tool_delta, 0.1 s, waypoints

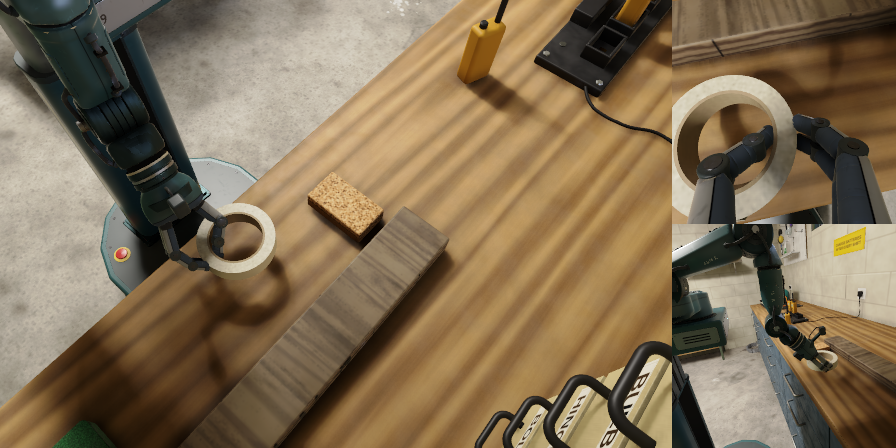R -163 649 295, 44 73 -52, -77 0 -64, 10, tips 0 -12 120, 10 12 122, -10 13 122. Camera 1595, 2 88 47, 100 -2 0

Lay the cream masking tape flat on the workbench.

R500500500500501500490t500519490i500484493m500484493
